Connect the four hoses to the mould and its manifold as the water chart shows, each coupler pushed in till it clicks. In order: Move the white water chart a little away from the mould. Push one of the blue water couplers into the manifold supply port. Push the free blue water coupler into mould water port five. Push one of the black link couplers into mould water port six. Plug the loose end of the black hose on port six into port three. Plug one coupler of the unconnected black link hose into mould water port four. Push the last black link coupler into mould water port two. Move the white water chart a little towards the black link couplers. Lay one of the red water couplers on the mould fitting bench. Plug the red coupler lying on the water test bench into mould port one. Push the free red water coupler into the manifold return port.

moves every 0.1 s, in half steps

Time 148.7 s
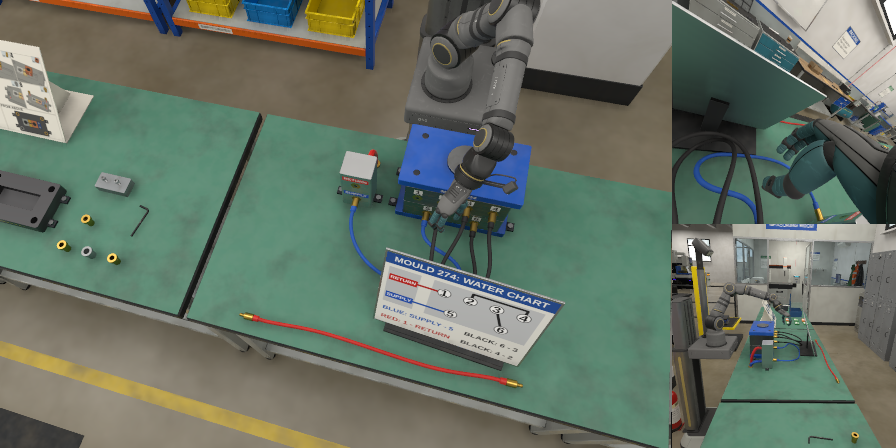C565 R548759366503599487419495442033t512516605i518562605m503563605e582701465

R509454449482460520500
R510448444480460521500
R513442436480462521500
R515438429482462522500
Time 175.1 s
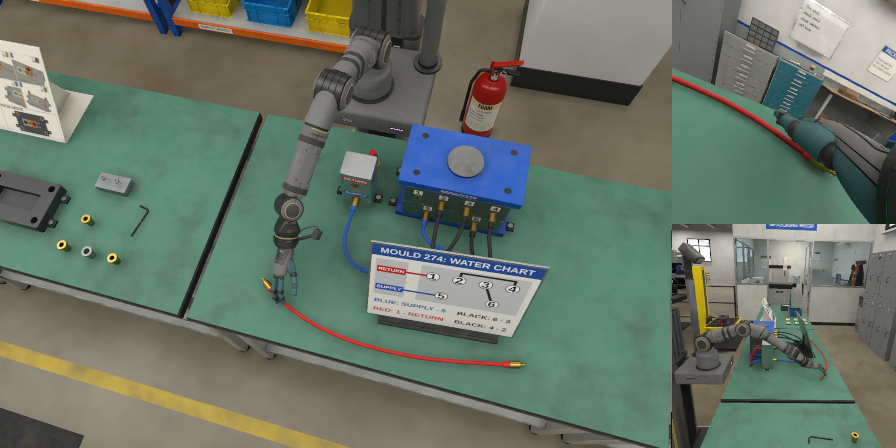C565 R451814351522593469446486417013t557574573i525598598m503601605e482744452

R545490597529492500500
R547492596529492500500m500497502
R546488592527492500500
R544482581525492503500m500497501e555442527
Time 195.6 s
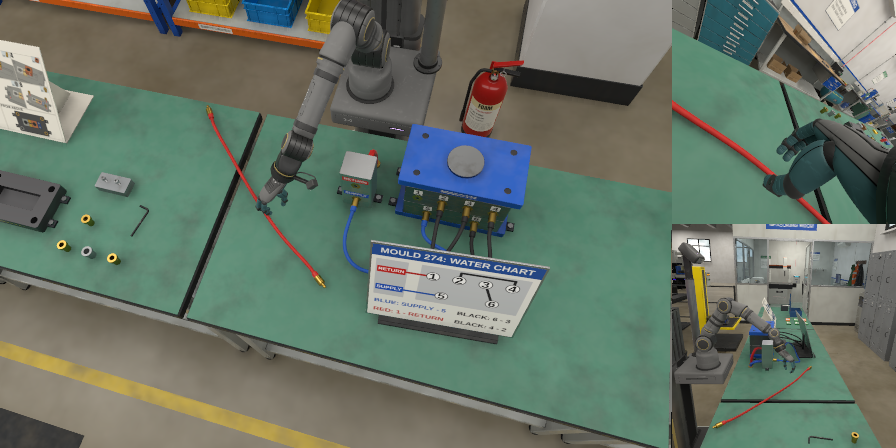C565 R441795394502600496414500449030t513518604i517561605m504561605e495713474

R575508384488490503500
R573510384488490503500
R571510384488490503500
R571510384486488501500
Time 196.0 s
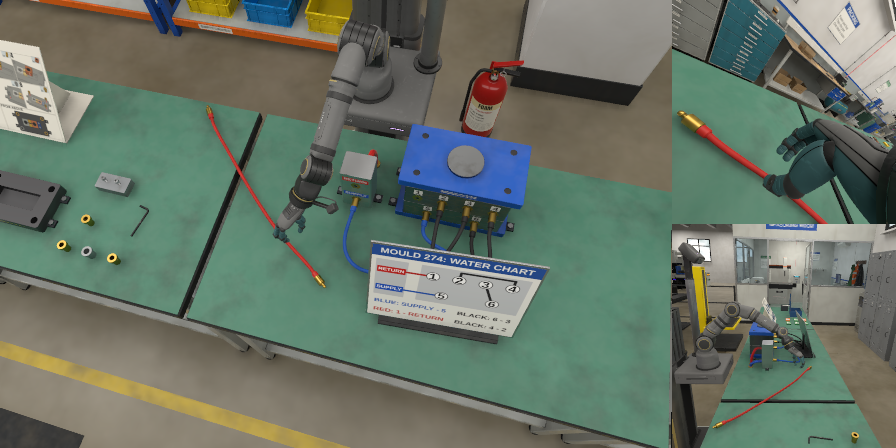C565 R454797375501600490417496445030t513518604i517561605m504561605e498719465

R571510383486488501500
R566510390486488501500
R548508420
hold
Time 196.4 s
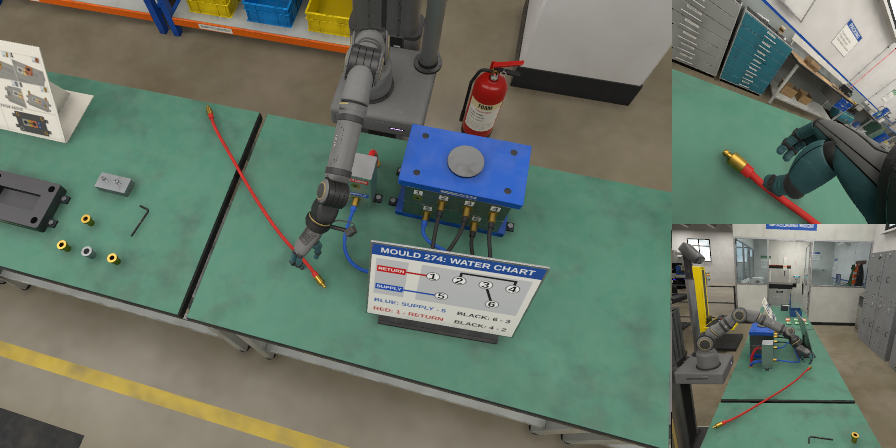C565 R464799358501599484420492441030t513518604i517561605m504561605e501729456

hold
hold
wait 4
R496498501
hold
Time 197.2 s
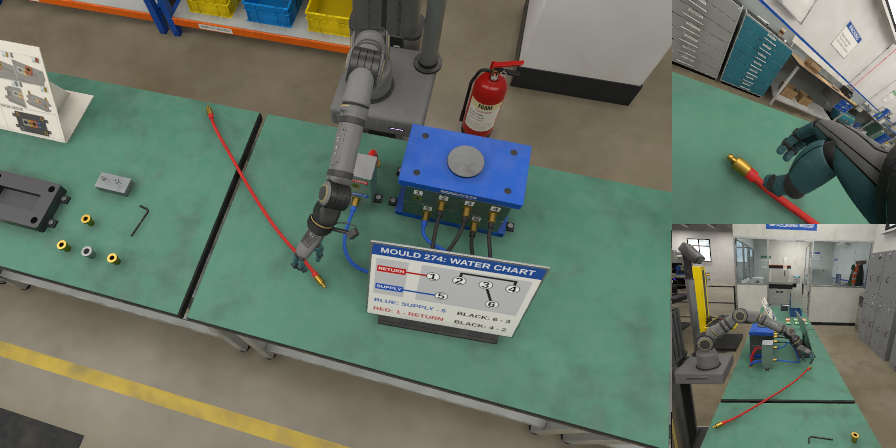C565 R464799357501599483420491440030t513518604i517561605m504561605e501730455

hold
hold
R502522498
R503544493
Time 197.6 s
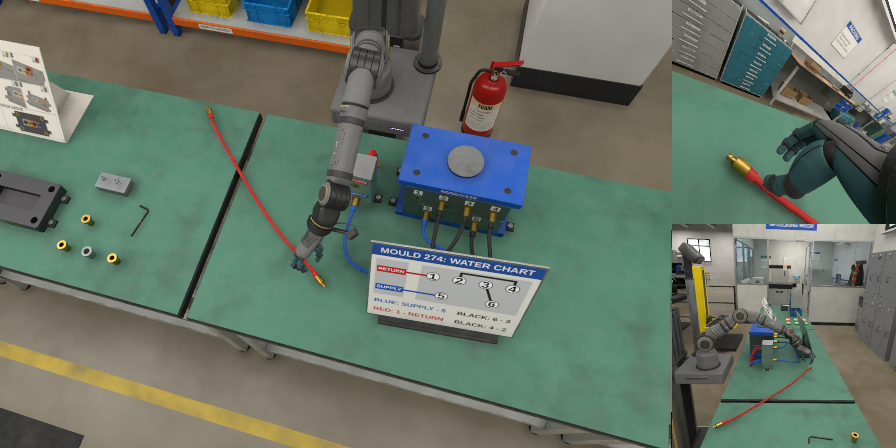C565 R464800357501599483420491440030t513518604i517561605m504561605e501730455

R504562491500502500500
R506566491
R504560491
R503548493
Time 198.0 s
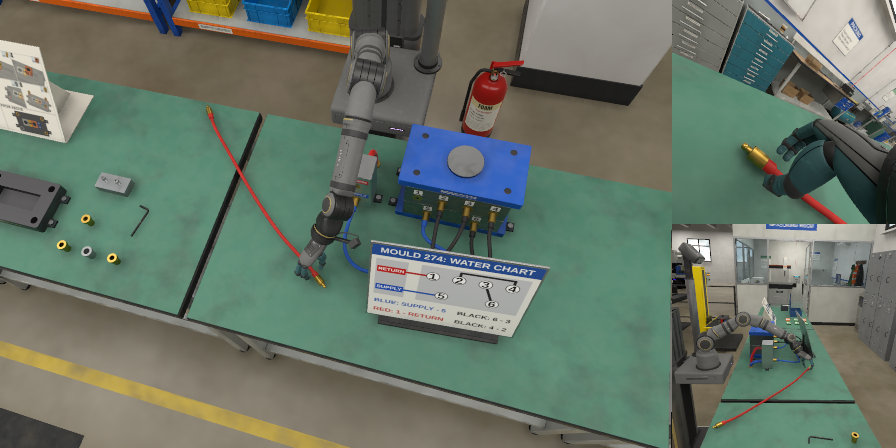C565 R465811356501599484420491441030t513518604i517561605m504561605e502735451

R499530496
hold
hold
R498504500t500502500i500498500m500498500
Rt500504500i500496500m500495500
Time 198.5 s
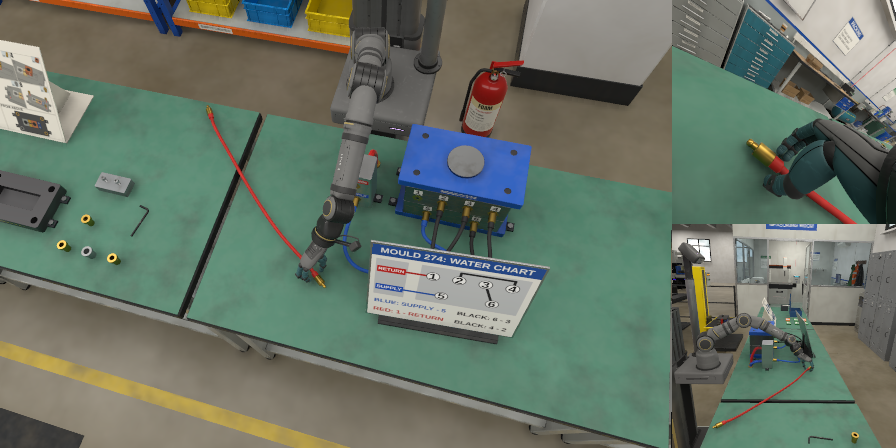C565 R465813355501599483420491441029t512518604i517560605m504560605e502738450

hold
Rt500504500i500496500m500495500
Rt500504500i500496500m500495500
Ri500496500m500495500
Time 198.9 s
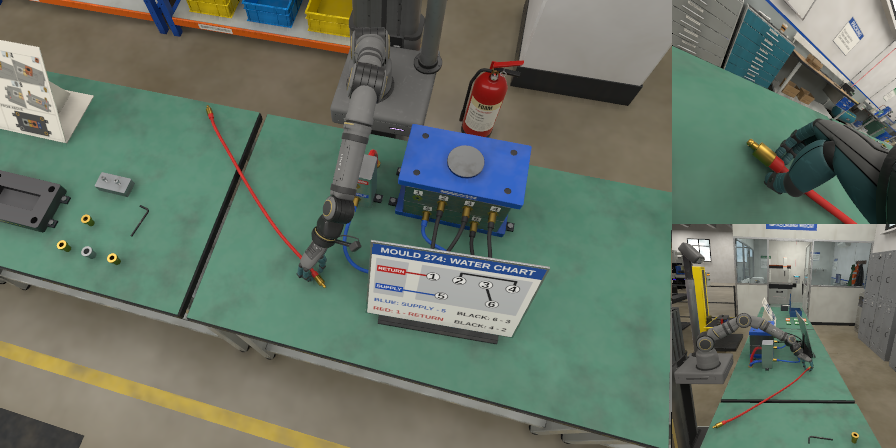C565 R465813355501599483420491441020t513522604i517555605m504554605e502738450

Rt500504500i500496500m500495500
Rt500504500i500496500m500495500
Rt500504500i500496500m500495500
Rt500504500i500496500m500495500
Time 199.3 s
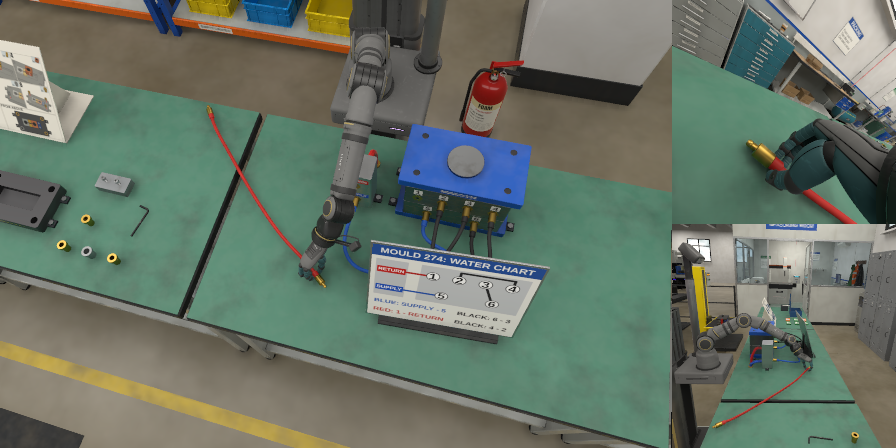C565 R465813355501599483420491441013t513524605i517551605m504548605e502738450

Rt500501500i500499500m500499500
Rt501511497i500493498m500496498
Rt502521493i499487495m500493496
Rt503526489i499484493m500491495
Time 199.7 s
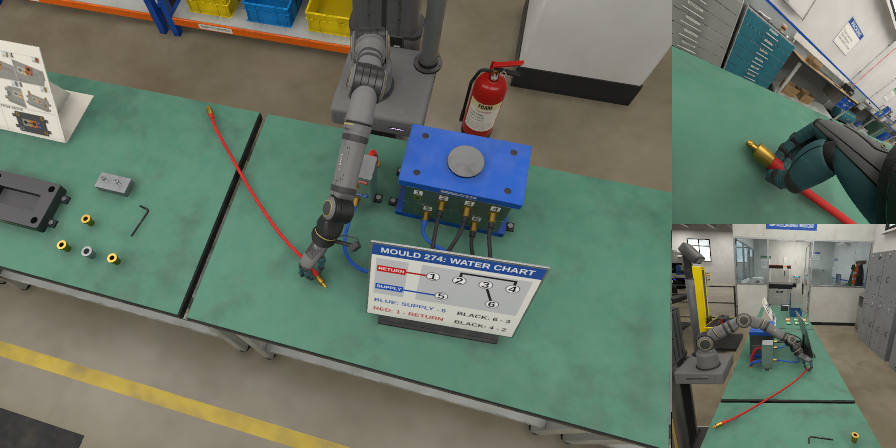C565 R465813355501599483420491441010t513526604i517549605m503547605e502738450

Rt503525490
hold
hold
hold
R498474500502498502500
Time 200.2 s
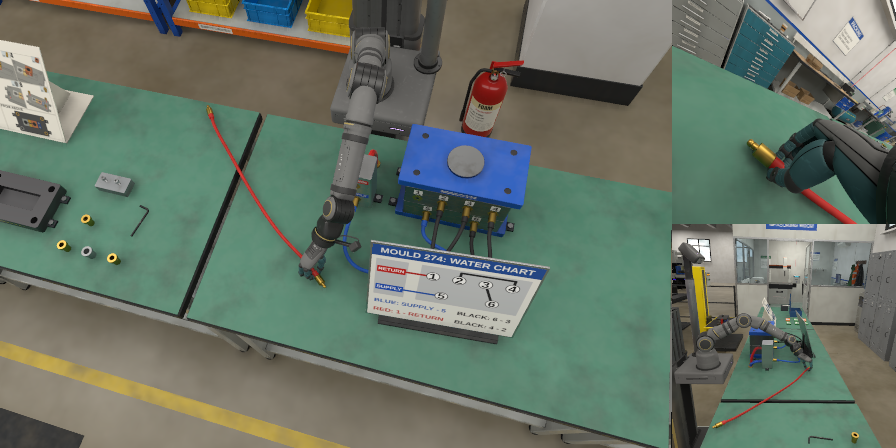C565 R465813355501599483420491441008t513527604i516549605m502547605e502738450

R501444506503496503500
R517412521505484505500
R535398541506472509500
R551396559508464509500
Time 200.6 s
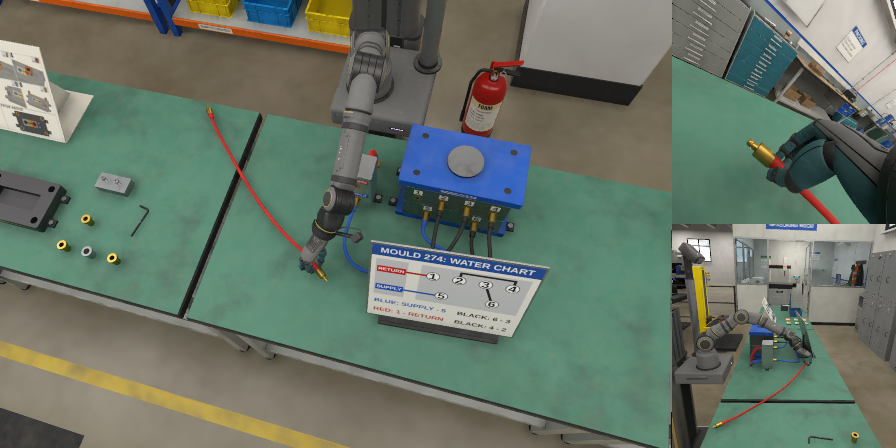C565 R467802358500599485424490435008t513527604i516549605m502546605e503730455

R560400571508462509500
R566404578506462507500
R571408581506460507500
R573410583505458505500
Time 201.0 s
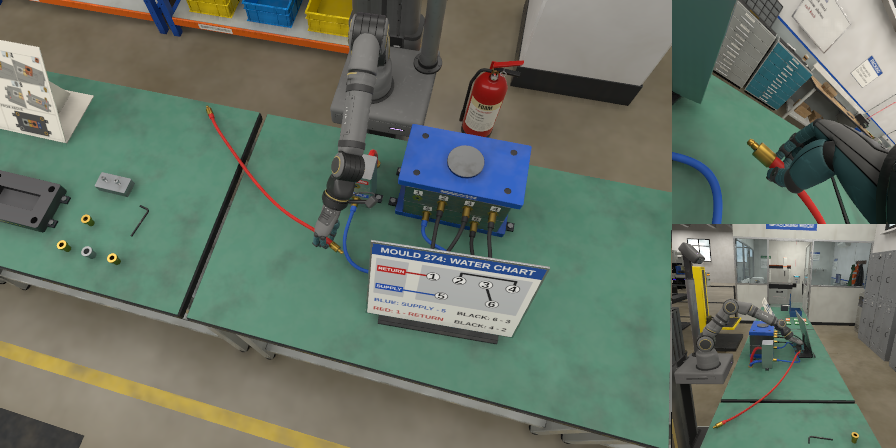C565 R478786370498599488441489420008t513527604i516549605m502546605e504715470

R573414583505456505500
R572422577505452503500
R570430569503452503500
R568440559502450502500
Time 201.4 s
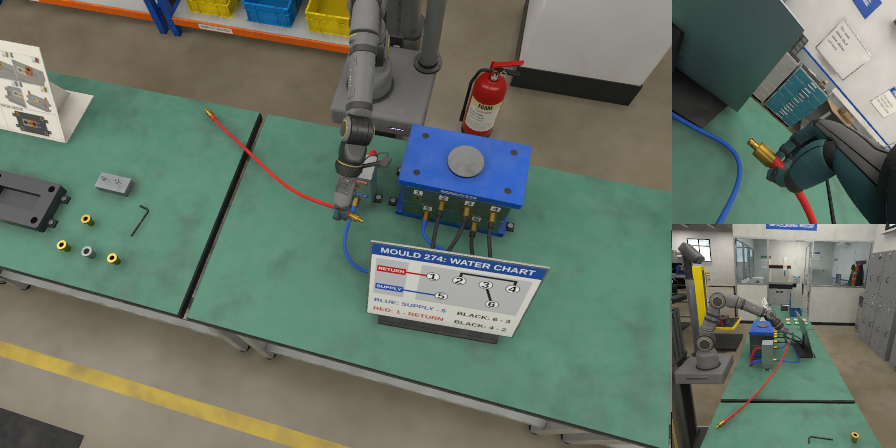C565 R489773382498599489463489408008t513527604i516549605m502546605e504706487

R564450550502450502500
R557462539502450500500
R553470528502450498500
R548480516502450498500
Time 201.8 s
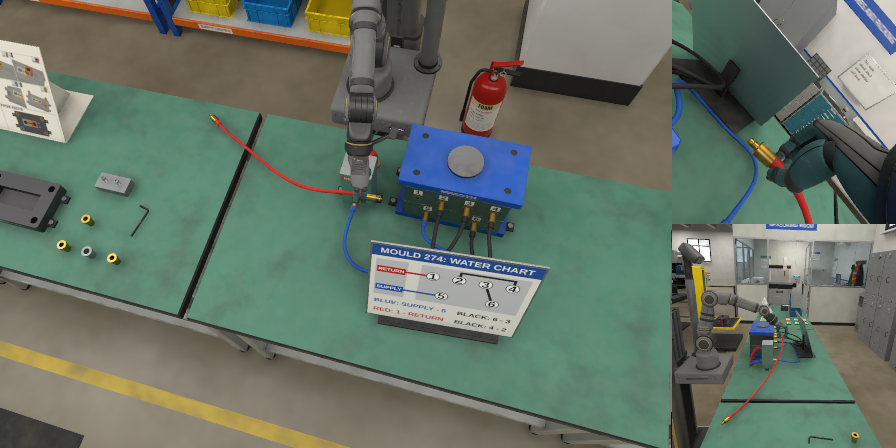C565 R500766390500599490490490401008t513527604i516549605m502546605e505704497

R544488507501450496500
R540496497499452496500
R539502490499452494500
R537508482499450494500
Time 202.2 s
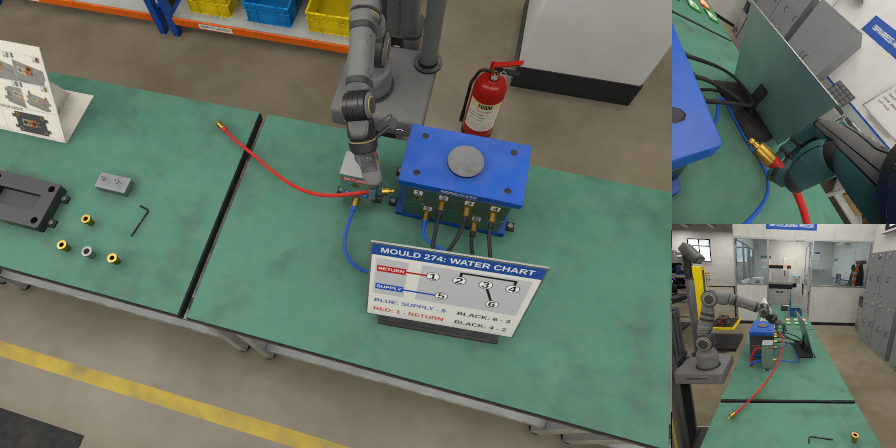C565 R507765390505599491517490402008t513527604i516549605m502546605e504704496

R533514474499450494500
R530520469496450493500
R529524465496452493500
R529528463496452491500
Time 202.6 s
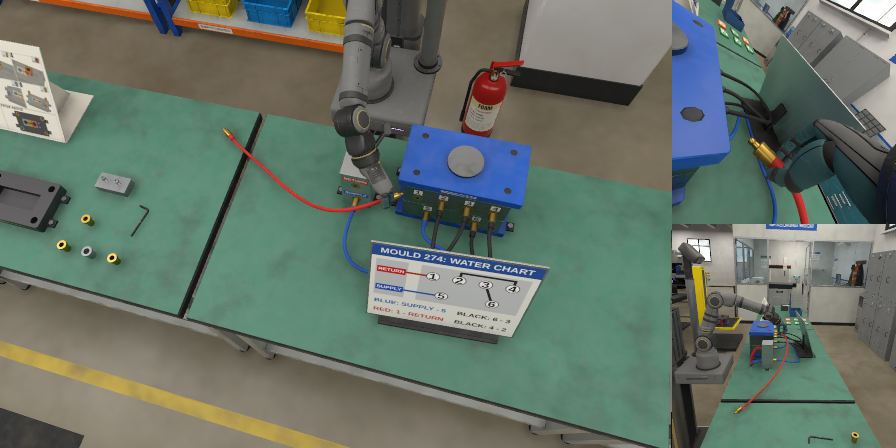C565 R513768386511599492544488411008t513527604i516549605m502546605e501706487

R526530460496452491500
R526534458498452490500
R523534456498452490500
R524534458497452488500
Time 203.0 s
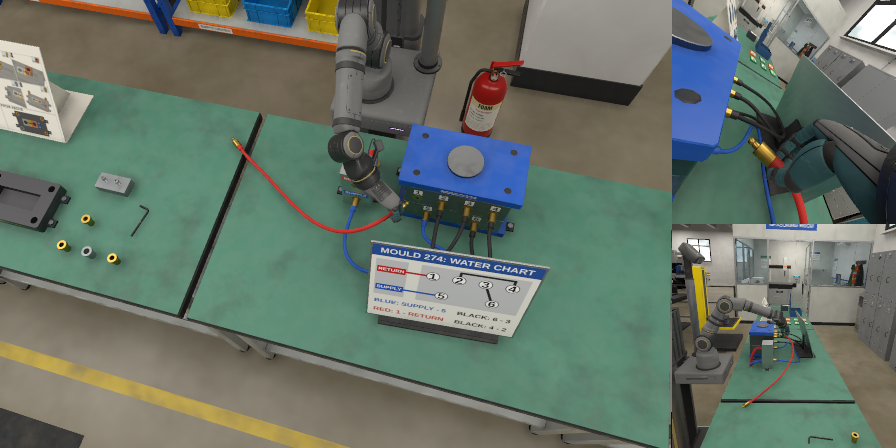C565 R518773379518598495566484426008t513527604i516549605m502546605e496713474

R522534460496454489500
R521534463495454487500
R520532467495454487500
R519530473495454487500
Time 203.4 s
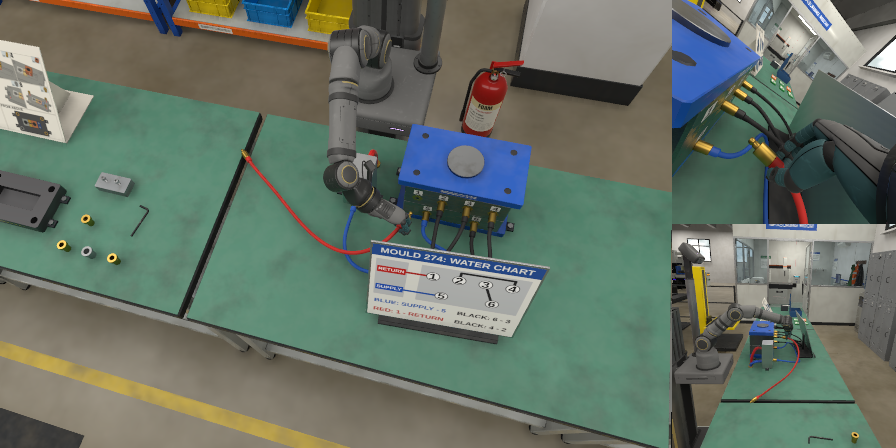C565 R522779373525597498581478446008t514527604i516549605m502546605e492724461

R516526480495454487500
R514520489495454485500
R514516499497454484500
R513512522497462486500
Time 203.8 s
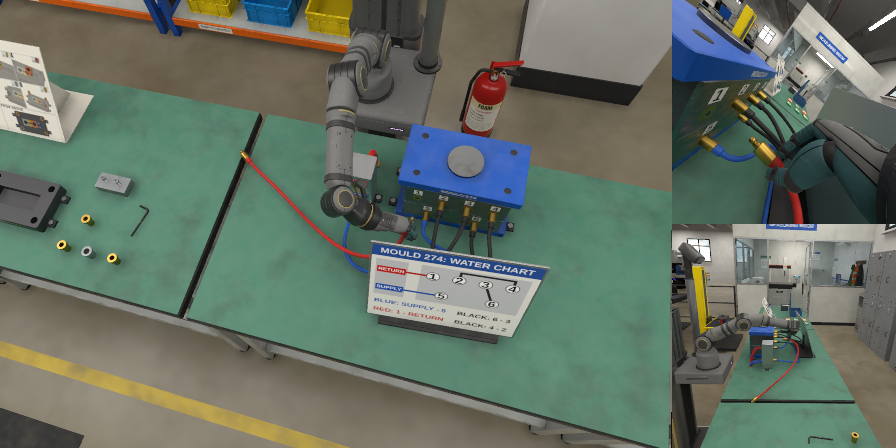C565 R525783370533594504591470470008t514527604i516549605m503546605e491739451

R515506540498472490500
R511500541497484495500
hold
hold
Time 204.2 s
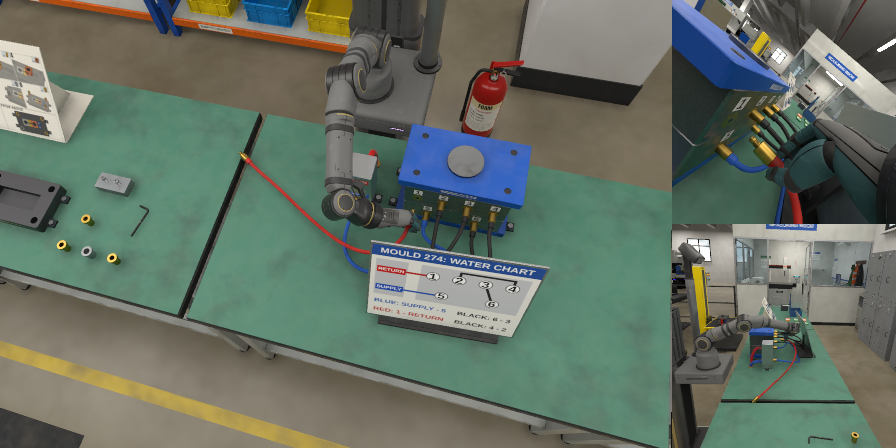C565 R527783376536593506592466482008t514527604i516549605m503546604e490738452

hold
hold
R508502517498494500500
R516504529494490501500
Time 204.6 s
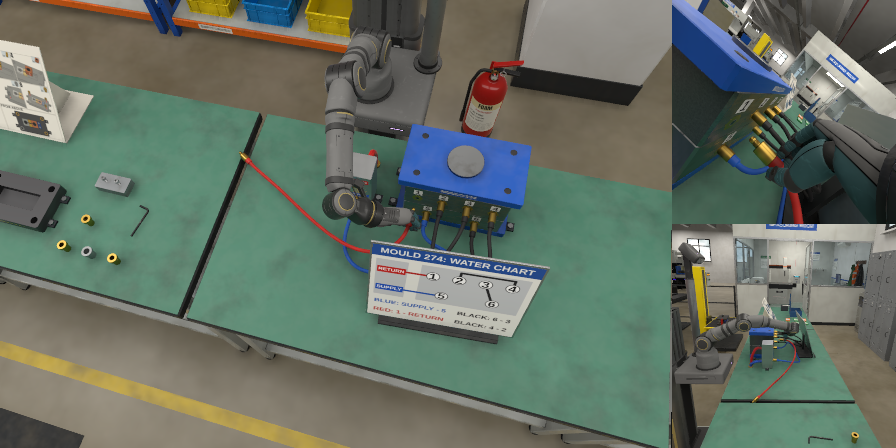C565 R528784377536593507592466484008t514527604i516549605m503546604e490738452

R518504537
R514500536
R508500529498498500500
R505498523
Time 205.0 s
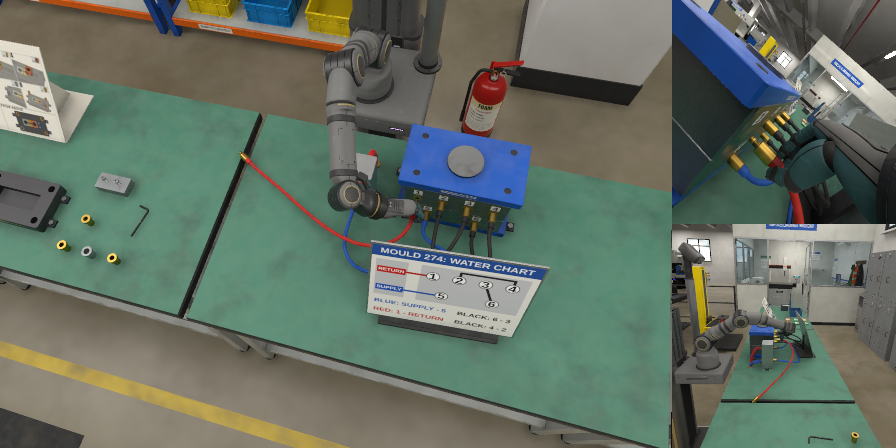C565 R530784383535593505593466487008t514527604i516549605m503546604e489732456

R504498520
R503498516
hold
hold
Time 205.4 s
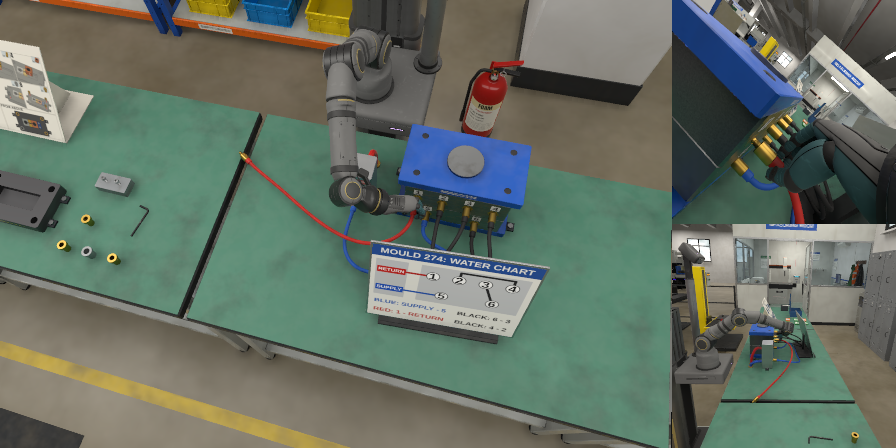C565 R531784385535594505593466487008t514527604i516549605m503546605e489729458

hold
hold
R502498510t503532485i500479490m502490495
R503498514t503533484i500478490m502489495
R504498520t503533483i500478489
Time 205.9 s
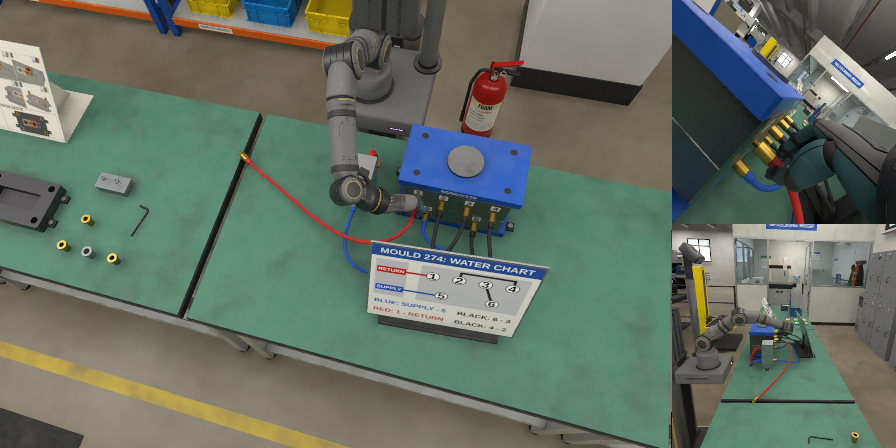C565 R531784385535594505593466487008t515527604i517549605m506546605e489728459

R503498522t502534483i499477489m499488494
R503498524
R505498525
R505498525
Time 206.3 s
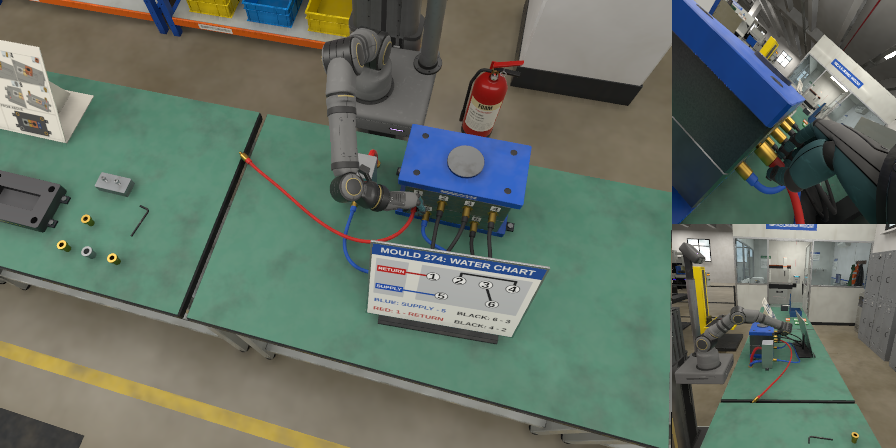C565 R531784387535594505593466487007t514527604i517549605m502545605e489726460

R505498523
R505498522
R507500521
R507500521
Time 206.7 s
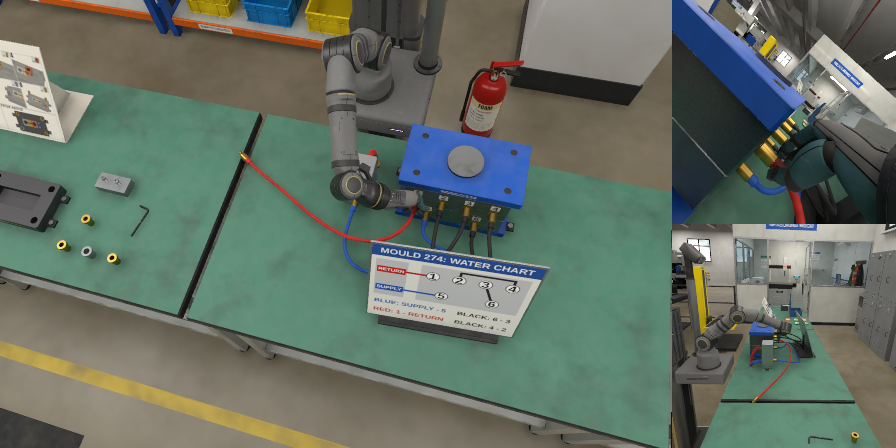C565 R531784388535594504593466486007t513527604i516549605m501546605e489725462

R506500519
R502500508
R500500498
R499500496
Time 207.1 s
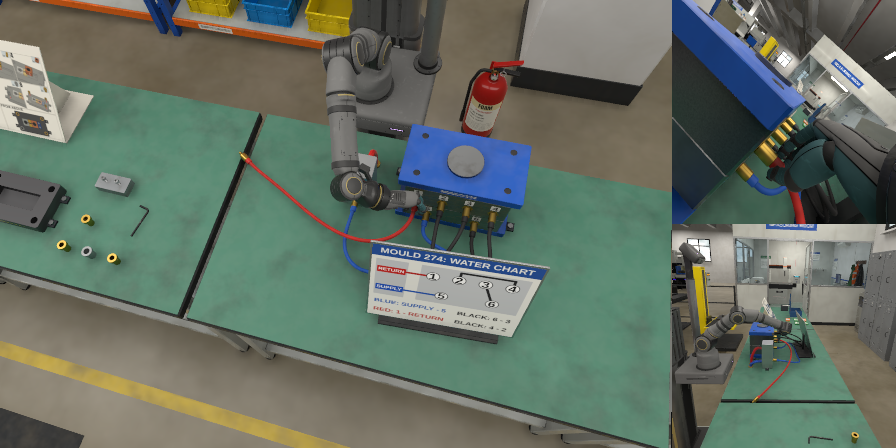C565 R531784387535594505593466487007t513527604i516549605m501545605e489726461

hold
R498500498
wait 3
R497500497
R498502492
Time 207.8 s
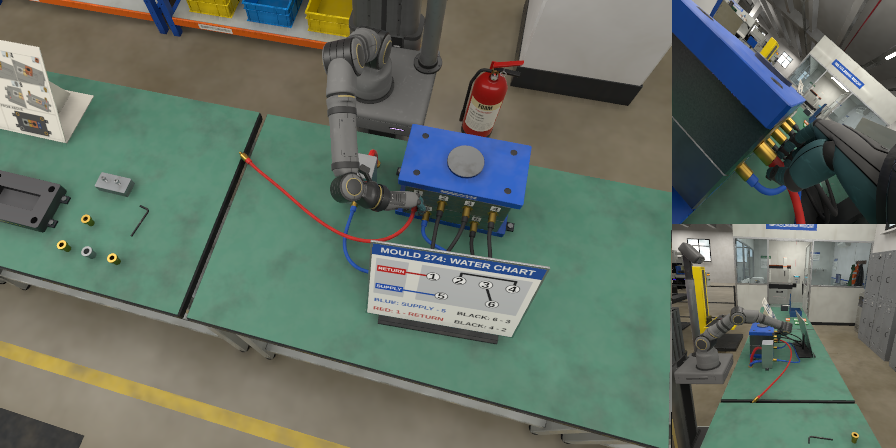C565 R531784387535593505593466487007t514527604i517549605m502545605e489727460

hold
Rt503535482i499476488m503488494
hold
hold
R498500498500500500500
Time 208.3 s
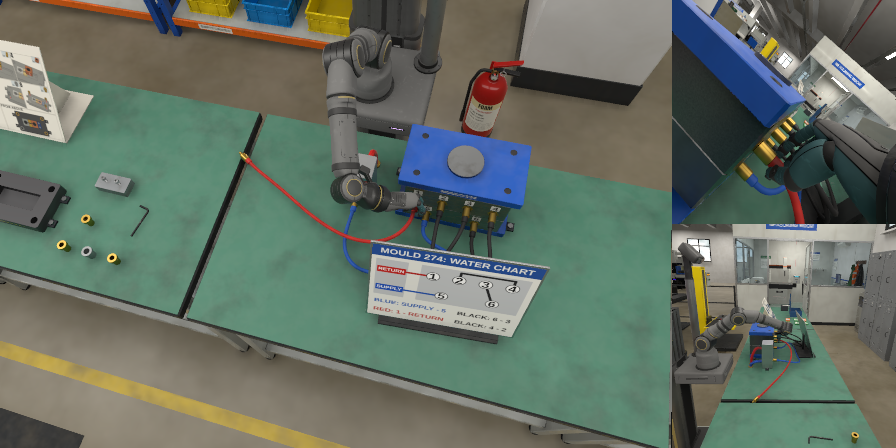C565 R531784387535593506593466487007t515527605i518549605m501544605e489728459

hold
hold
hold
R498500500
hold
hold
hold
R498498500
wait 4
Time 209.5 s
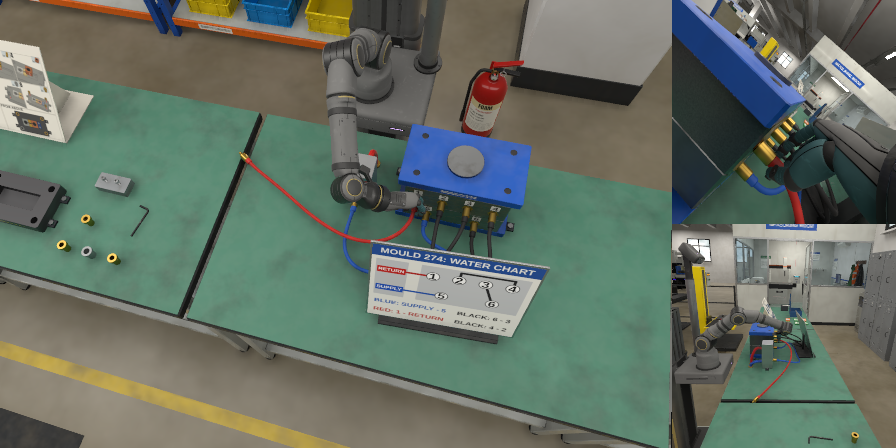C565 R531784387535594506593466487007t515527605i518549605m501544605e489727460

Rt502533484i498478489m503490494
R498500500t500521493i499488495m502497498
Rt498504498i500501499m502506500
Rt498496500i500507500m502512501
Rt498495500i500507500m502512500
Rt498495500i500506500m501508500
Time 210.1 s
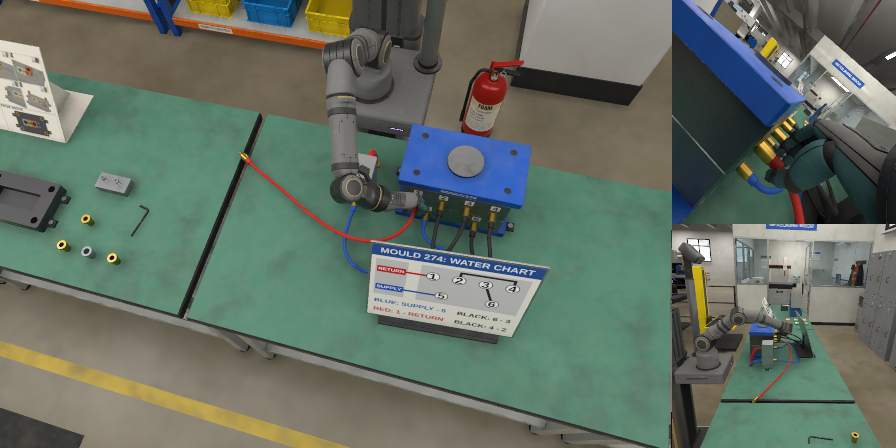C565 R531784387535593506593466487018t514524605i518555605m503554605e489727460

Rt499498500i500502500m500502500
hold
Rt500501500i500499500m500499500
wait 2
R489472496t500496500i500504500m500504500
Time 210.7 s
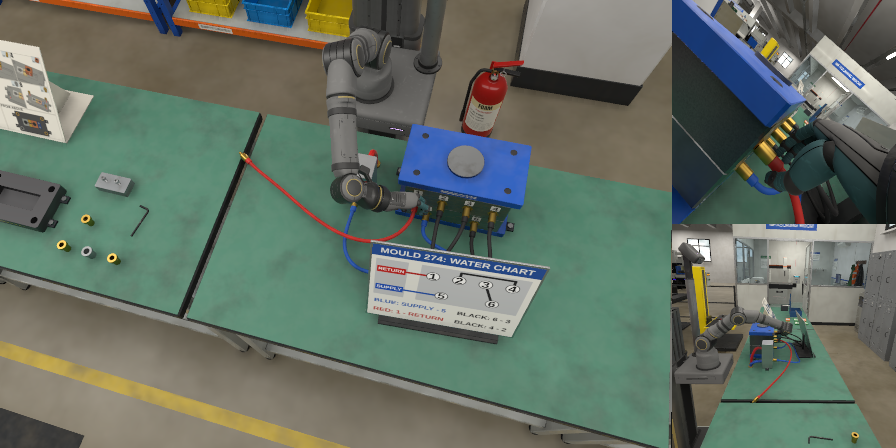C565 R531784387535593506593466487021t513522604i518557605m503556605e489727459

R478448492498502500500
R470432492498508502500m500504500
R468436495501516504500
R461452500502526508500
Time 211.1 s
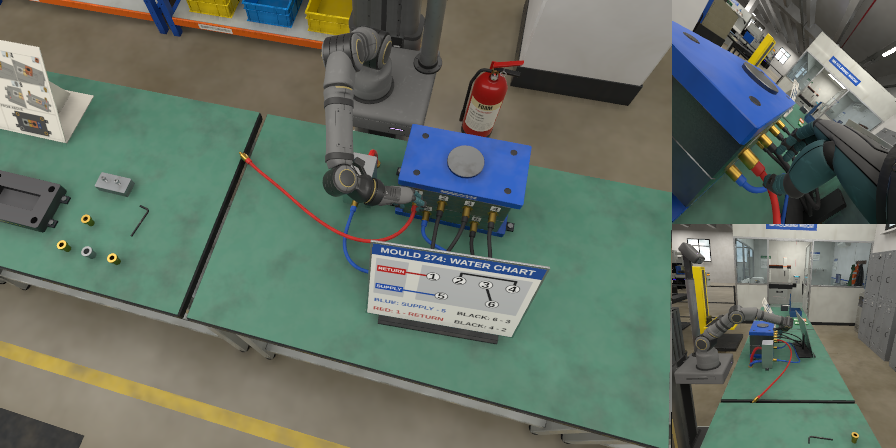C565 R527774386534594504593467483029t513519605i518560605m503561605e489725462

R452470506502536510500
R433484512503544512500
R420494517505546513500
R404502521505548513500
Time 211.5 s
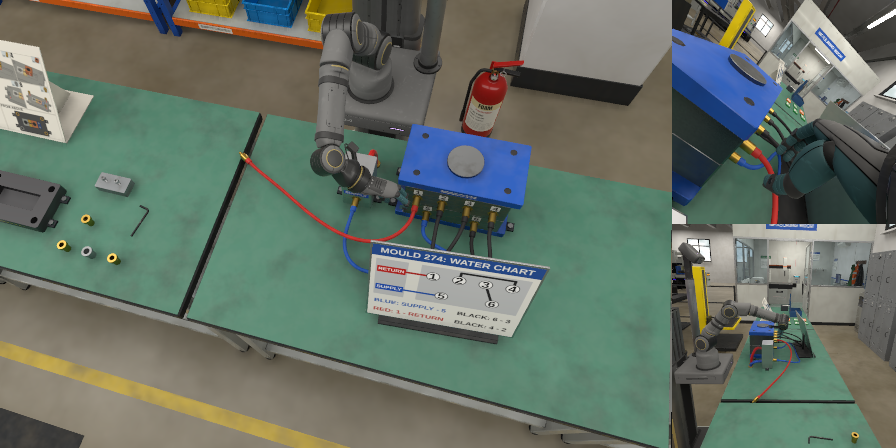C565 R516772387528596498588474460029t513518604i518560605m503561605e489717470

R393506525507546513500
R385510529507546513500
R382512531507546513500
R382512533509548512500
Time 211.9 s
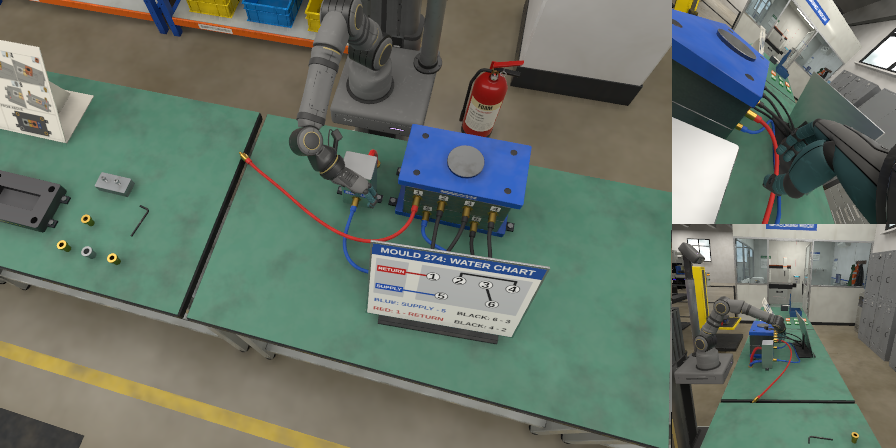C565 R497774392520598495576481437029t513518604i518560605m503561605e489712479

R385512535509548512500
R391510538509546512500
R400508540509546512500
R411506542509546514500
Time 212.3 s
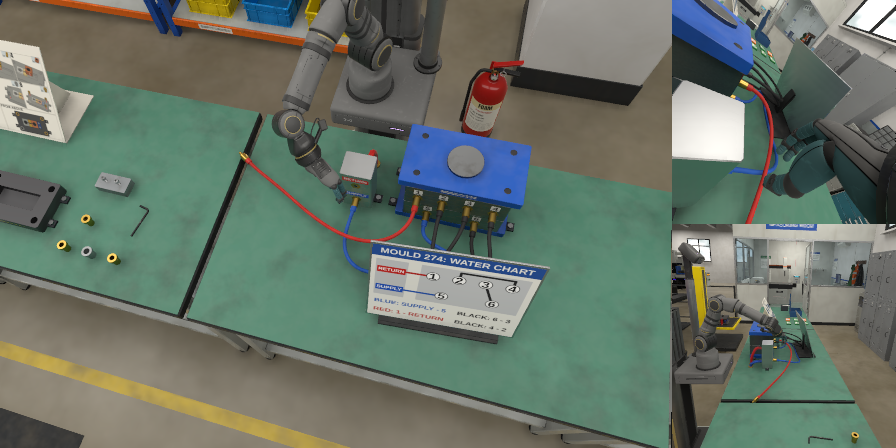C565 R479775398512599495557489419029t513518604i518560605m503561605e490709485

R419504544511546514500
R426504547511546514500
R433504549509546512500
R435506551509546514500
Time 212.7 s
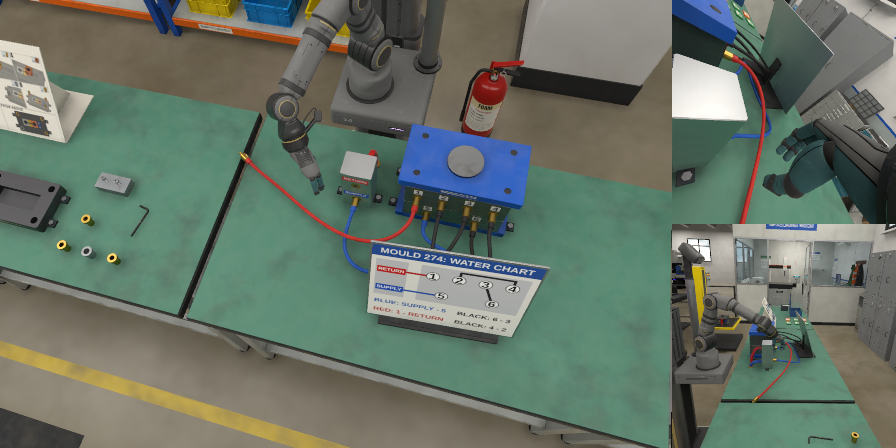C565 R467776406504600499534498406029t513518604i518560605m503561605e493706492

R438508552507546515500
R436512555507548515500
R434516557507548515500
R431522558507546513500
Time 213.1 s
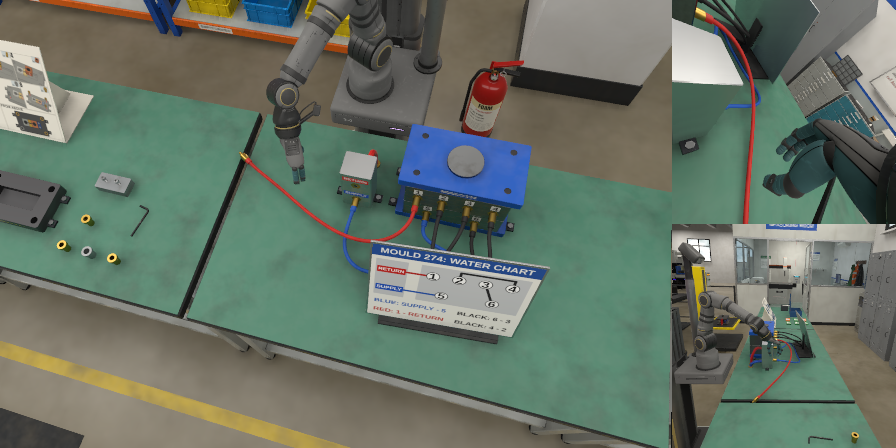C565 R456778415496600503507503400029t513518604i518560605m503561605e498704497

R425526559505546513500
R419530560503546514500
R415534561503548516500
R411536560503548516500
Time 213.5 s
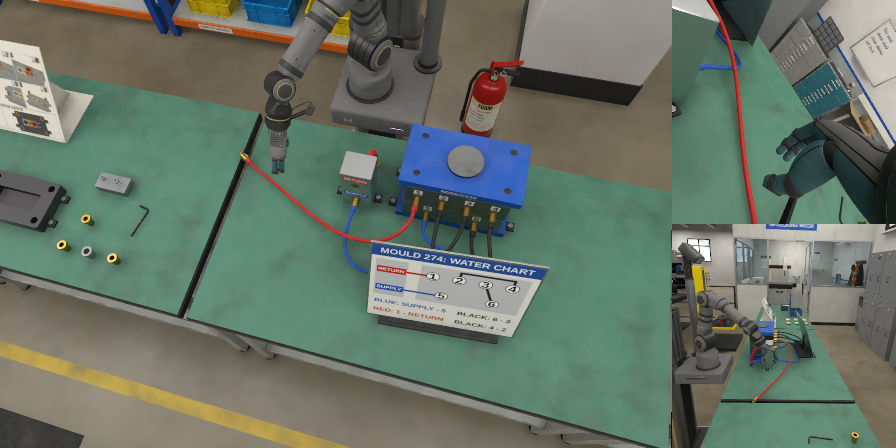C565 R443784425490599507480505402029t513518605i518560605m503561605e499704500

R407540561503548514500
R404542559501546514500
R402544560499546515500
R404544557499546513500
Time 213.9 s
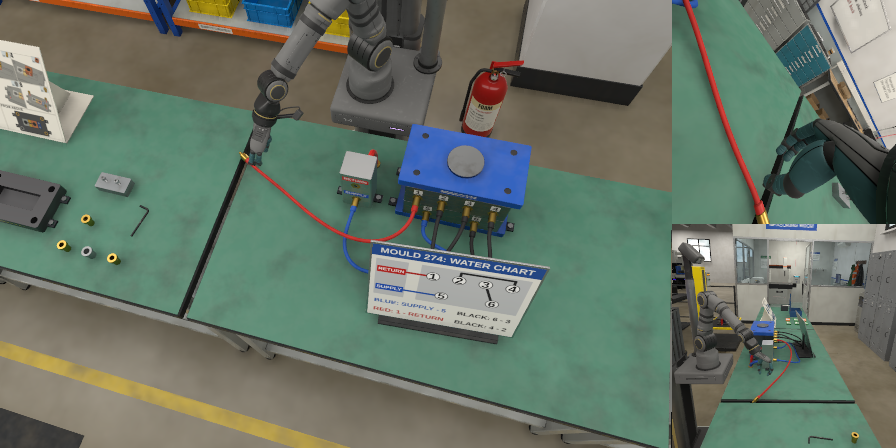C565 R427790435485598511455503411029t513518605i518560605m503561605e496704499

R409542554499546513500
R433530539500532508500
R463518520499518506500
hold
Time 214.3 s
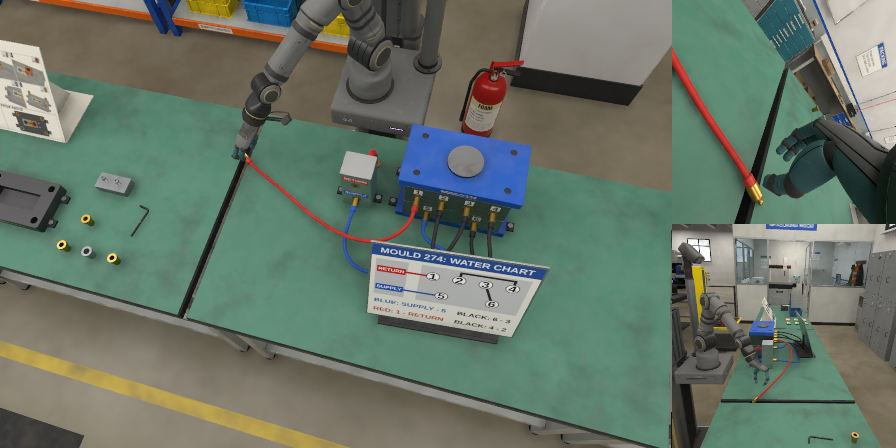C565 R417795441483598513440500420029t513518605i518560605m503561605e492706496

hold
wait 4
R500500498
hold
hold
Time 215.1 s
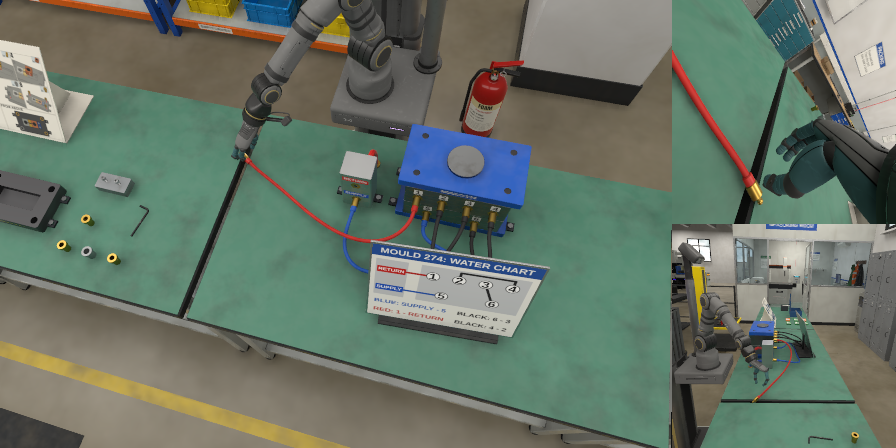C565 R417795442482598513440500420029t513518605i518560605m503561605e492706495

R497524505497496497500
R492546510492490493500
R485568516490488492500
R483578516490490492500
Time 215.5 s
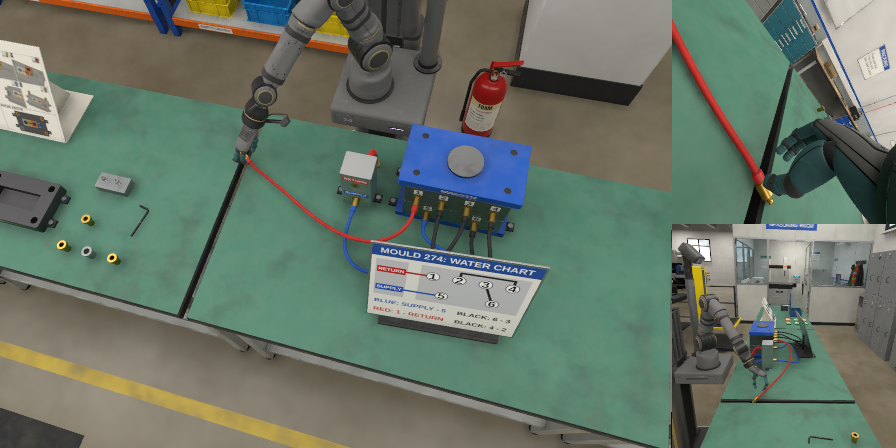C565 R416803443485598509444499417029t513518605i518560605m503561605e486707497

R486574511493494495500
R489560506
R492540502
R496522501498500500500
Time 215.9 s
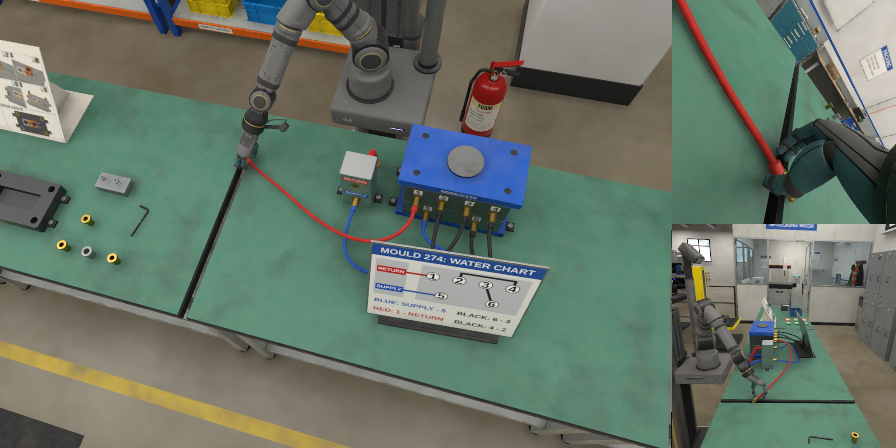C565 R414813444486599506445498417029t513518605i518560605m503561605e474711502

hold
hold
Rt500505500i500495500m500495500
hold
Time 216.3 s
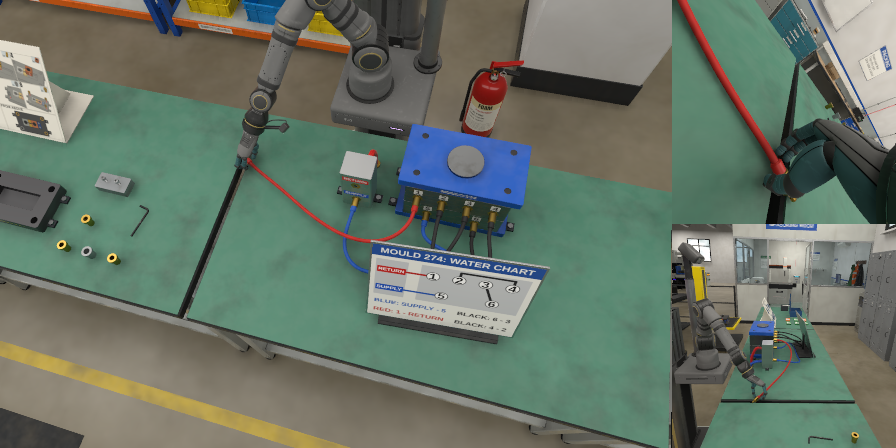C565 R414813444486599506445497417026t513519605i518558605m503559605e473712503

Rt500505500i500495500m500495500
Rt500505500i500494500m500495500
Rt500505500i500495500m500495500
Rt500505500i500494500m500495500
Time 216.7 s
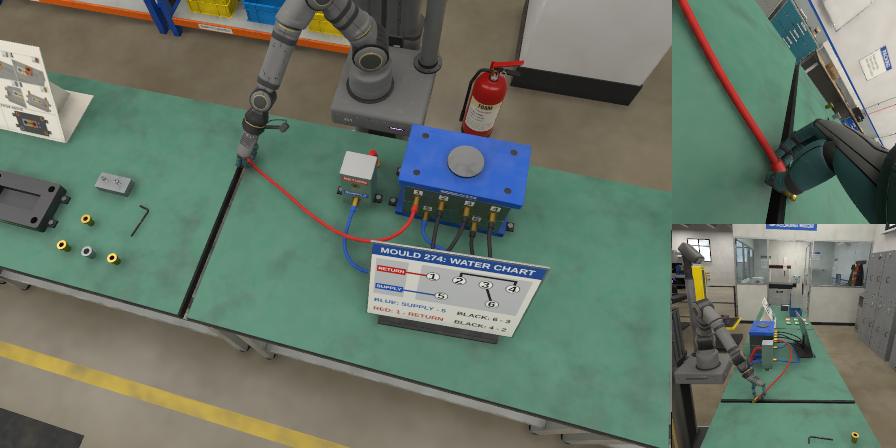C565 R414813444486599506445497417016t512523605i518552606m503552605e473712503

Rt501506500i500494500m500495500
Rt501506500i500494500m500495500
Rt500501500i500499500m500495500
Rt501508498i499493498m500497499
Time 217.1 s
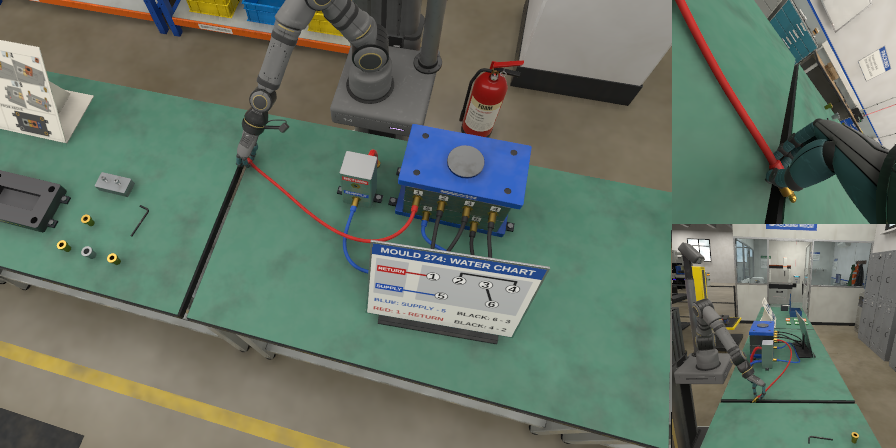C565 R414813444486599506445497417012t512525605i518550606m503548606e473712503

Rt502518494i499486495m500494497
Rt503527489i499481492m501492495
Rt503528489i499481492m501491496
hold
